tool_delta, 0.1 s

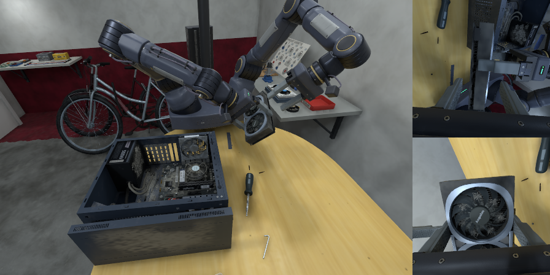R 160 355 590, 74 67 10, -67 71 23, 95. L 225 287 596, -67 71 23, -74 -66 -10, 62. Base. Camera 633, -3 58 81, 100 5 0

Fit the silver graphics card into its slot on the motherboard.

R500499499500500500490 L500500505500500500500 B500500500
